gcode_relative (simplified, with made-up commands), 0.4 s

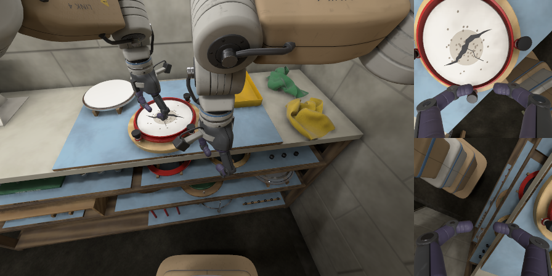R 345 -15 126, 0 0 -100, 85 53 0, 31, tips 0 -24 130, 0 23 131. L 520 161 124, 0 0 -100, -63 -78 0, 31, tips 0 24 130, 0 -23 131. Base. Head 0 49. Camera 107 0 489, 66 0 -75, 0 -100 0

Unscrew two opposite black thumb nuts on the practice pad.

T1 G91 G1 X1.0 Y0.0 Z-0.3 A0.0 B0.0 C0.0 S30.4
T2 G91 G1 X1.2 Y-0.1 Z-0.5 A0.0 B0.0 C0.0 S30.6
M100 (base) 69.9 2.5 3.5
